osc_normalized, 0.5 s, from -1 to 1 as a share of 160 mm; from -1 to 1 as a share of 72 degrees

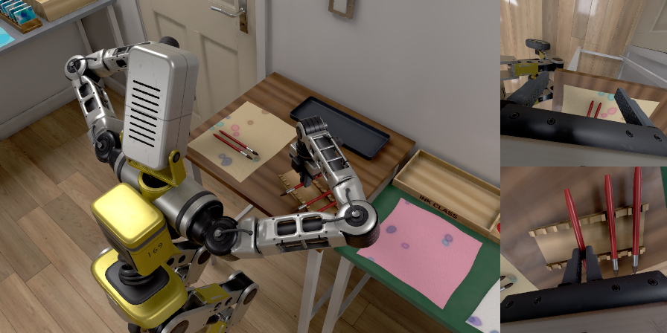R 385 -199 50, 0 0 -100, -27 -96 0, 9. L 322 282 112, 0 0 -100, 100 -1 0, 110. Base. Camera -275 -635 1004, 47 47 -75, 68 -73 -3

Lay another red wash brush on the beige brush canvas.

[-0.056, 0.549, 0.160, 0.005, 0.001, 0.419, 1.00, 0.000, 0.000, 0.000, 0.000, 0.000, 0.000, -1.00, 0.000, 0.000, 0.000]
